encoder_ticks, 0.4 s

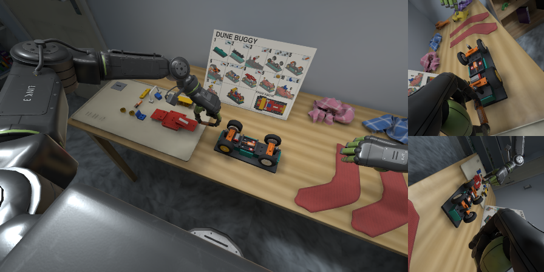R joints 40 68 -45 99 114 -55 -90, 475 -268 159, 43 17 -89, -7 99 16, 0, tips 21 44 80, 17 48 124, 6 43 75, -10 40 66, -22 39 60. L joints 87 49 -107 89 122 -46 -59, 486 173 116, -1 0 -100, -15 99 0, 30, tips 15 -15 124, 15 -76 125, 6 -45 63, -10 -43 56, -22 -42 51. Torso joints 447. Base. Head 22 55. Camera 90 27 626, 53 22 -82, 38 -93 0
2497,2819,1538,3178,3345,1426,1022,0,21,44,80,17,48,124,6,43,75,-10,40,66,-22,39,60,3043,2601,825,3059,3438,1521,1377,30,15,-15,124,15,-76,125,6,-45,63,-10,-43,56,-22,-42,51,447,0,0,2048,2301,2670

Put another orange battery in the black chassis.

2504,2822,1540,3182,3346,1421,1029,0,21,45,80,17,47,125,6,44,75,-10,40,66,-22,39,60,3058,2432,828,2985,3450,1522,1414,15,16,-24,123,16,-68,124,7,-45,63,-10,-43,56,-22,-42,51,442,0,0,2048,2301,2670
